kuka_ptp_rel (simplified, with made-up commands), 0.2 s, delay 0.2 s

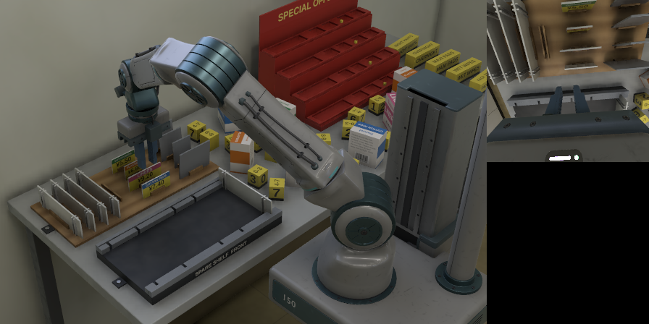R joints 48 42 -48 95 35 59 -16, 151 -530 123, 0 0 -100, -100 1 0, 20. Torso joints 545. Base. Camera 965 611 1115, -57 -58 -58, -72 70 0

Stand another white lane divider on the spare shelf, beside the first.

PTP_REL {A1 1.90, A2 5.63, A3 1.75, A4 -9.71, A5 0.99, A6 3.02, A7 4.15}
